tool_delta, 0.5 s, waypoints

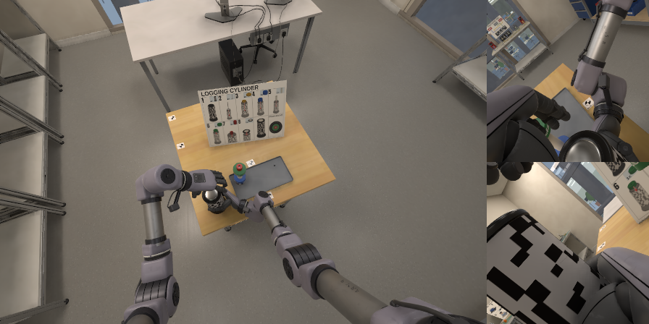R -153 833 182, -95 5 -30, -30 -1 95, 42, tips 15 16 122, 23 75 124, 5 70 124, -13 75 122, -36 87 108. L -129 706 192, 0 100 0, -97 0 -26, 96, tips 16 12 123, 26 -105 124, 5 -106 126, -16 -106 121, -40 -102 103. Base. Head -11 66. Camera 1802, 0 91 41, 100 0 0

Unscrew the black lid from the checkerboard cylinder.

R496499498500500502485t500536492i499481497m500495498r500495499l501494501 L494500494500500528500t500500500i500500500m500500500r500501500l500501501 B500500500
